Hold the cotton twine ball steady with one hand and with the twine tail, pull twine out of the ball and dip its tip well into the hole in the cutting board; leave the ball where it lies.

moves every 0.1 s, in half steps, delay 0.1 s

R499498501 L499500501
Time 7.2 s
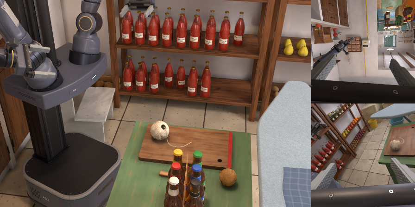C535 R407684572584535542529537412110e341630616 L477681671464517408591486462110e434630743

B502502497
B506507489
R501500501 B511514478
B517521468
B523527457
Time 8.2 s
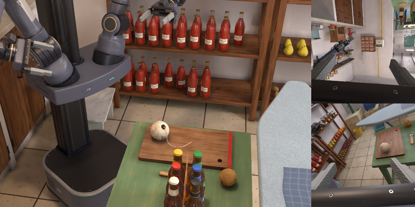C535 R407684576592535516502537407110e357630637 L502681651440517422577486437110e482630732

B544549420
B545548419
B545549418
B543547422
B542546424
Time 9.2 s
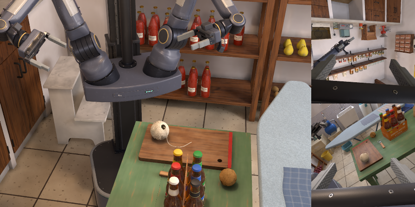C535 R411684582588535469456537418110e397630660 L530681600409517462536486408110e552630681

B513516475
B507509487
hold
hold
hold
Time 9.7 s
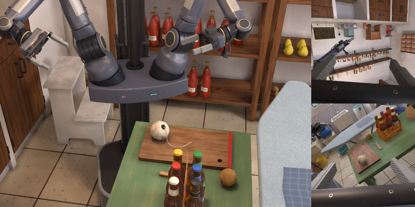C535 R411684582587535464452537420110e401630661 L531681595407517466531486406110e558629675

hold
hold
hold
hold
R516508501500500503500 L500508497490504490497
R535516501500502508500 L500518489480508478490
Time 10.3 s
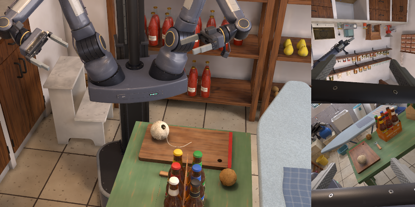C535 R411684582587535464452537420110e401630662 L531681595407517466531485406110e558630675

R558526500500504511500 L501530482467512463500
R572534500502504516500 L501538476458516454483
R579540498500504517500 L499544475453522450500
R578542497500506517500 L501546473453524450494
R576542498500506517500 L502546474455528452500
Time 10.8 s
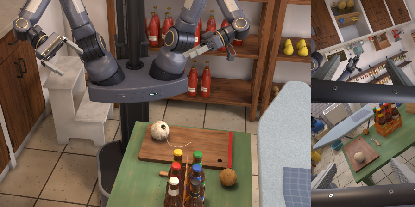C535 R429693581581545462446531422110e400632672 L531690589413539470505447415087e559630671

R575542500502504518500 L504546473458530452493
R575544500502504516500 L502548474459534453500
R574546498502504516500 L502550474461536451493
R572548500502504516500 L502552474463540454500
R572550500502504516500 L504552473466542454494
